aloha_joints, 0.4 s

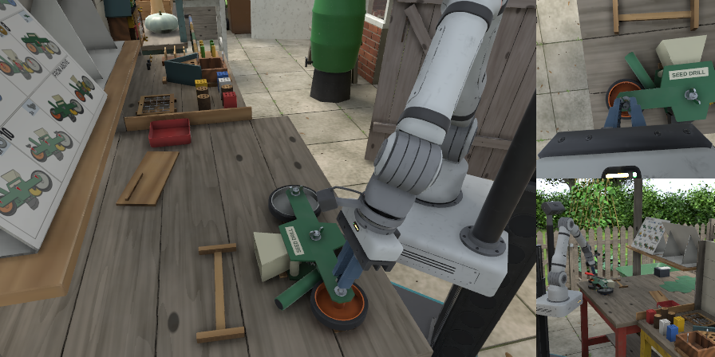R joints -86 15 120 -20 36 60, 137 467 101, 21 18 -96, 66 -75 1, 15. Torso joints 453. Base. Camera 51 865 568, 41 -71 -57, -87 -50 0
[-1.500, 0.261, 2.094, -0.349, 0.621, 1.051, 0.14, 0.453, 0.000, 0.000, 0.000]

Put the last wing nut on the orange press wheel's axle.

[-1.498, 0.268, 2.109, -0.358, 0.590, 1.063, 0.00, 0.453, 0.000, 0.000, 0.000]
